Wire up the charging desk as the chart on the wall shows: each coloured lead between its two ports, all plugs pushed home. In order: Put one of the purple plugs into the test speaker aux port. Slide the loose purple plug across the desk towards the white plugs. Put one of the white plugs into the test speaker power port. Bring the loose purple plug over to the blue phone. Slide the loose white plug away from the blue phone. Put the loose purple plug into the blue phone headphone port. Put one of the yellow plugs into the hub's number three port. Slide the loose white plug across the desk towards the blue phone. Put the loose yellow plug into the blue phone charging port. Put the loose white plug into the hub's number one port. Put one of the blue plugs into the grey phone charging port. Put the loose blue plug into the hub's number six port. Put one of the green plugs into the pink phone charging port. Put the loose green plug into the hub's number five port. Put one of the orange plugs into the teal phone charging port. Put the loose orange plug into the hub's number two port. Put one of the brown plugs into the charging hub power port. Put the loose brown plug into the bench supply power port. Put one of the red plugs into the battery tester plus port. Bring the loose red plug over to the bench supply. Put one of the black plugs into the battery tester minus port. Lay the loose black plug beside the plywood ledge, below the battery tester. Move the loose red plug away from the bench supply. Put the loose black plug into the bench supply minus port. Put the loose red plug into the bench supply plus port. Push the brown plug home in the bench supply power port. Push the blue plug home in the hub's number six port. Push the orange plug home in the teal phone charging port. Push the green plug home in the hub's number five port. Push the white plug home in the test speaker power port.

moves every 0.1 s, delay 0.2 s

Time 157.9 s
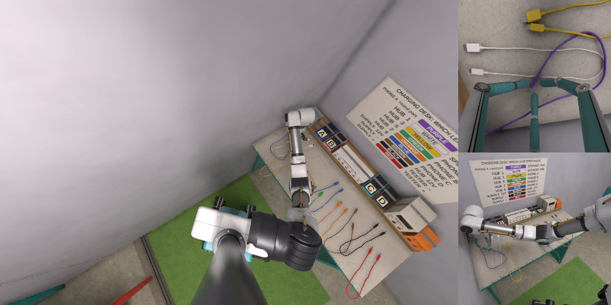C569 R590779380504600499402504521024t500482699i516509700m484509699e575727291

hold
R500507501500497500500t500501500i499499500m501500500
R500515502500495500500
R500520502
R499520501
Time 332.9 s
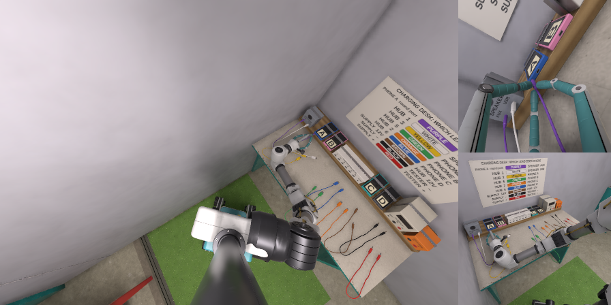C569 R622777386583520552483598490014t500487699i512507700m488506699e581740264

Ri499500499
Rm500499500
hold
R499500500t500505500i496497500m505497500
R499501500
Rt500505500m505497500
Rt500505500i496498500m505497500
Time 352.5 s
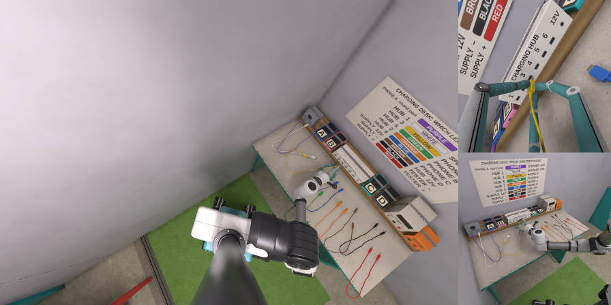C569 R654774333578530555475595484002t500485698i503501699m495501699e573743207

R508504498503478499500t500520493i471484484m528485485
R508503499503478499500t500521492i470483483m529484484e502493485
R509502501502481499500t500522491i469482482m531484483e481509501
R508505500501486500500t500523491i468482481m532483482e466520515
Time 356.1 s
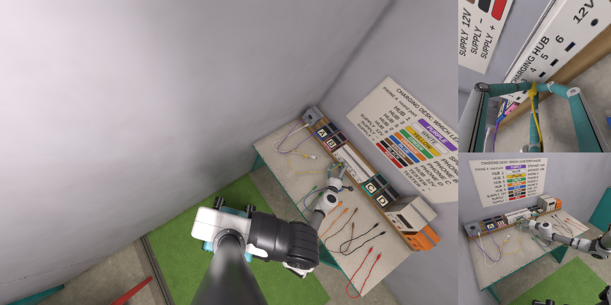C569 R663775338555525580487597479001t500489695i501503699m495503699e569746210

hold
hold
R504501501t500520493i469480480m532481481
R501501500t500509498i487490491m515491491
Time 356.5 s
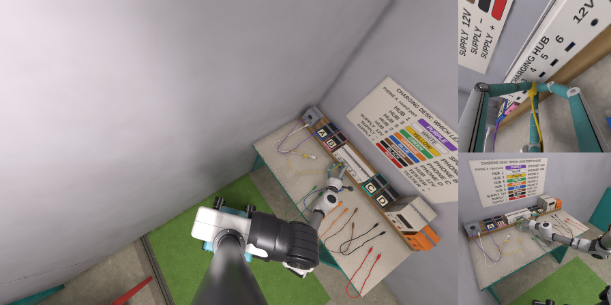C569 R663775338555525580487597479001t500489695i501503699m495503699e569746210

R498501498t500497503i508502499m496502499
R494501496t500492504i515506501m488507501
R486501491499502501500t500491503i515506501
R478498489499504501500t500492502i511505501m491505501
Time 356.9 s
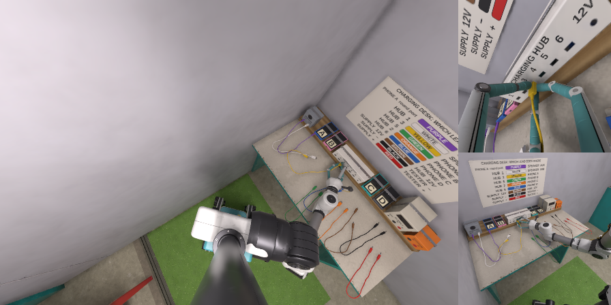C569 R661775337555525580487597479011t500486698i508506698m491506698e567746209

R475493489497509503500t500498501i503502500m497501500e548464459
R476491490496514505500t500501500e548467473
R480489493494519507500i499499500
R482489494492522509500m501500500
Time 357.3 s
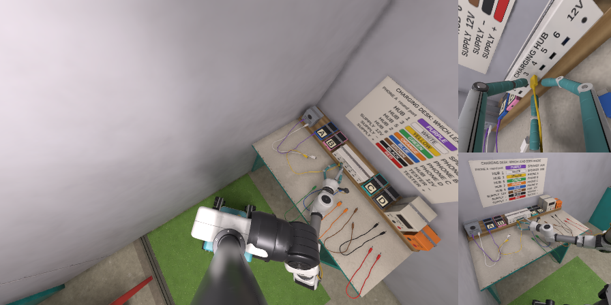C569 R655773334561527574483596479028t500479700i518511699m482510700e578737198

R485484497492523509500
R487481499492523509500t500502500i499499500m502499500
R482483506493522510500t500505500i496498500m504497500
R475487513495521511500t500505500i496498500m504497500
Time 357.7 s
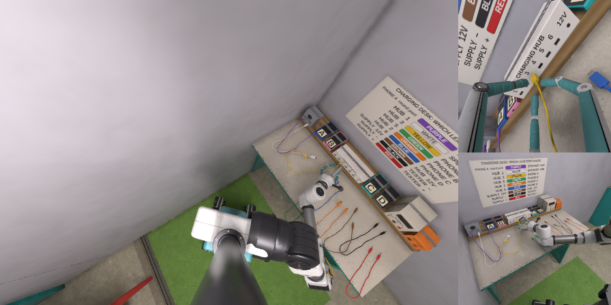C569 R650769331574539555468592477026t500480700i517510699m483510700e582736202

R467491520496521512500t500505500i496498500m504498500
R464492523497521512500t500505500i496498500m505498500
R464494525498521512500t500505500i496498500m504498500
R465496525498520512500t500504500i496498500m504497500
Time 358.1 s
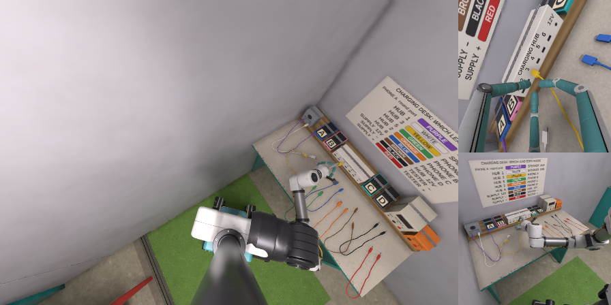C569 R642766334578552534451586483014t500487700i512507699m489507700e575745221

R467500527498520512500t500501500i499499500m502499500
R468505528498520512500t500509497i490494496m511494496
R471510529498520512500t500501500i500499500m501500500
R474513530498520512500t500506498i493496497m507496497
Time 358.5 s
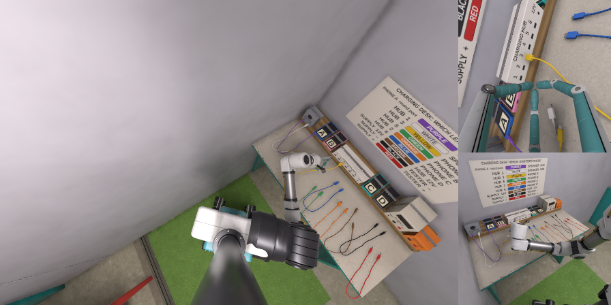C569 R631766341576563515437577494002t500493699i507504698m494503699e565750246

R476515530498520512500t500498501i501501501m498501501
R478516530498520512500i501501501m498501501
R480516528498518511500
R482514524499516509500
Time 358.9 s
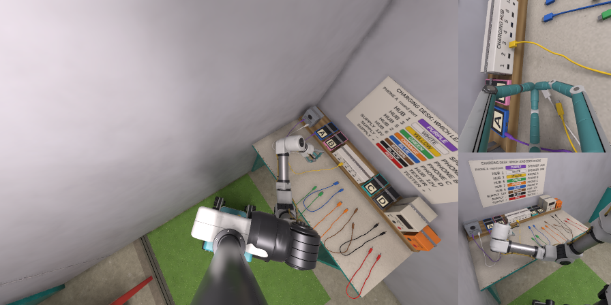C569 R623772350568573496427568508002t500492699i507504699m494504699e557746268

R487510516499511507500
R492506508
hold
hold
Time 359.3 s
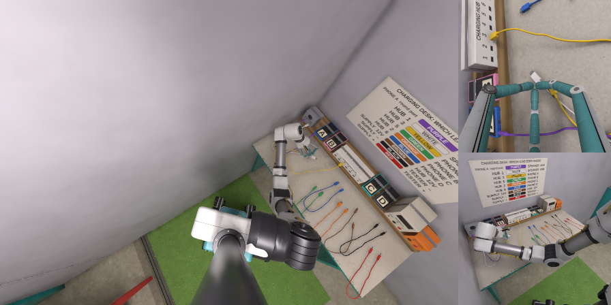C569 R618776355560579485423562518003t500492700i507504699m493504700e553741280

hold
R505501498501503502500t500498500i501501500m498501500
R509503496502505504500t500492500i506504500m493504500
R509502496t500488500i510506500m490506500
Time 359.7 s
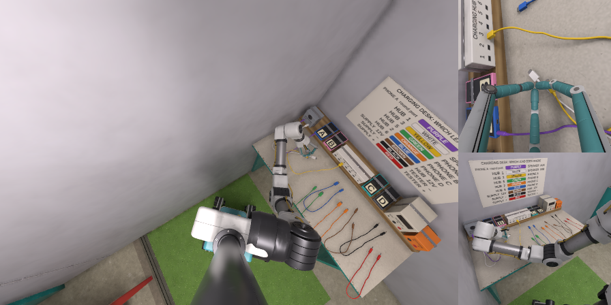C569 R618776355559579485423561519004t500491700i507504699m493504700e553741281

R506502497501503503500
R507503497502504503500
R513505495502507505500
R517510494503508506500m499500500
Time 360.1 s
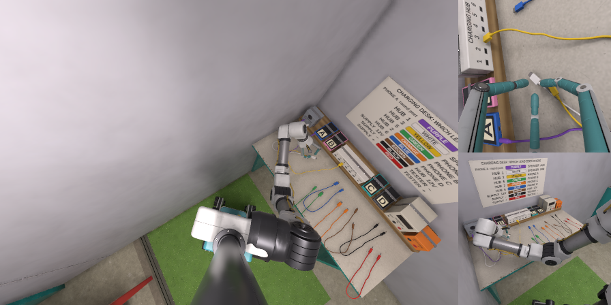C569 R621777355555582484421557524027t500480700i517510699m483510700e554740282

R517513494502506505500
R512516495
R506515496
R502513498
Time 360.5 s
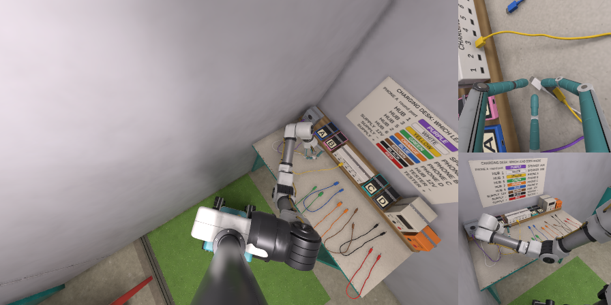C569 R626781353549585482420552531028t500480700i517510699m482510700e557739284

R500509499t500503500i498499500m503498500
R499506500500500500500t500505500i496498500m505497500
R499505499t500505500i496498500
Rt500505500i497499501m505498500
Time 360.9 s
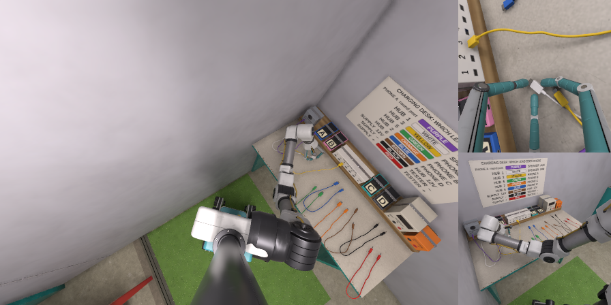C569 R627785353549585482420552531022t500482700i516508699m485508699e557739283

R499504499t500504500i497499501
R499503499t500503499i496499499m505499499
R499502499t500503498i495499498m506499498
R500498503500496500500m506499498
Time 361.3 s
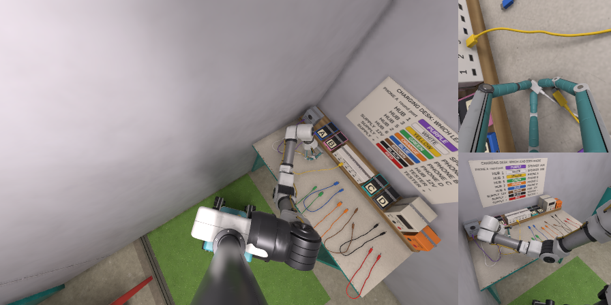C569 R627785353548586482420552531014t500488699i514505699m487505699e557739283

R501495508500491500500
R501494513500485500500e503501497
R501496515500480500500e504503494
R500498517501477500500
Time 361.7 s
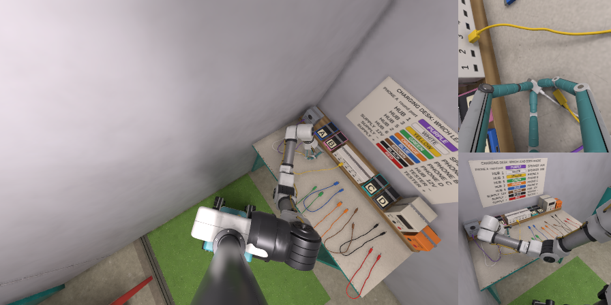C569 R627784355550586485418552524012t500490698i514505699m488504699e558739283

R501499517501476500500
R501501516501479500500
R501504513500483500500t500499500i495500499
R500503509t500497501i497501500m503501499
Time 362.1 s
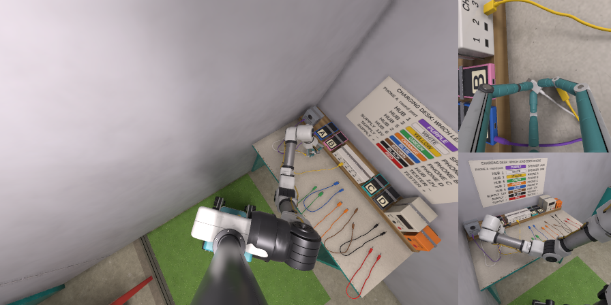C569 R628784362551586499414551503012t500490698i514505699m488504699e560741279

R500502505t500493501i501503500m498504500
Rt500491502i503504501m495505501
R499500500t500493501i504504500m495505500
hold
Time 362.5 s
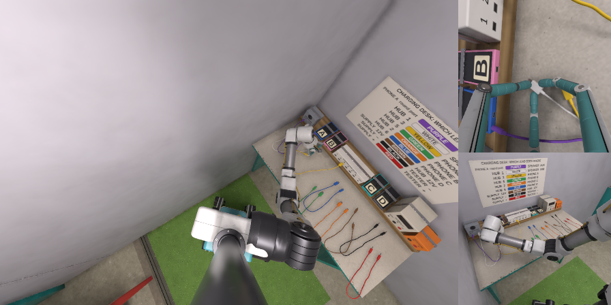C569 R628785365551586503414551495021t500483699i515508699m486508699e561741278

hold
R499499499i502502501m498501501
R499496499
R499491499m499501501
R499487499
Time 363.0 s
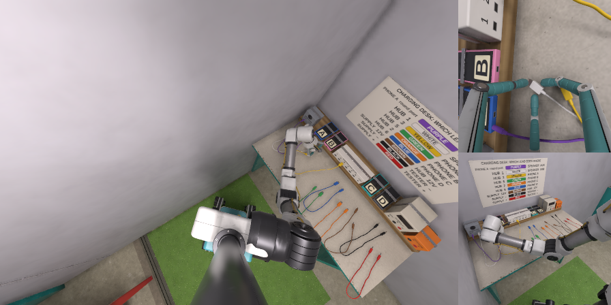C569 R628784365551586503414551495028t500480699i518510699m482510699e561741278

R499489499i499499500m501500500
Rm501499500
hold
hold
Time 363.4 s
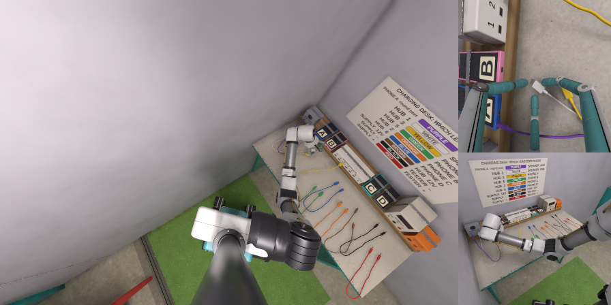C569 R628781364551586503414551495029t500480699i518511700m482511700e561741279

R499500500
hold
R497494500500503499500t500502500i497498499m503498499
R495485500500510499500t500505499i493496498m507496498
R492475500500517499500t500501499i498499499m502499499
R491469500500522499500t500500501i501501501m499501501
